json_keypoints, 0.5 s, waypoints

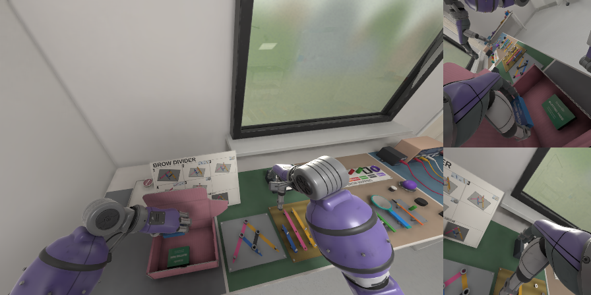R 450 -167 211, 0 0 -100, 100 0 0, 96, tips 15 -12 123, 21 106 124, 4 106 125, -13 107 122. L 348 166 117, 21 0 -98, -17 98 -4, 62, tips 16 -8 124, 21 -85 126, 4 -86 125, -13 -81 122. Base. Camera 153 3 635, 77 3 -64, 3 -100 0
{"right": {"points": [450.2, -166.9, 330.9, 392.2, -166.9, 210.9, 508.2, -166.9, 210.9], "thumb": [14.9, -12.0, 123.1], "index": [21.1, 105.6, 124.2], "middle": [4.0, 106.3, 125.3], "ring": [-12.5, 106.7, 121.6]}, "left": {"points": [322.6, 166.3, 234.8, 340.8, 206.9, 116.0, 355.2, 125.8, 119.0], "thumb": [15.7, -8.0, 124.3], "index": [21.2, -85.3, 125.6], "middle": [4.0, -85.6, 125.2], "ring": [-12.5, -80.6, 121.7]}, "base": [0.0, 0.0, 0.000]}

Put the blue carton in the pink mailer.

{"right": {"points": [450.3, -167.0, 330.9, 392.3, -167.0, 210.9, 508.3, -167.0, 210.8]}, "left": {"points": [322.4, 166.9, 199.4, 342.2, 200.1, 80.8, 354.0, 133.7, 83.5], "thumb": [15.3, -19.5, 124.6], "index": [21.1, -78.6, 125.6], "middle": [4.0, -81.2, 125.0], "ring": [-12.6, -80.4, 121.7]}, "base": [-0.2, 0.0, 0.000]}
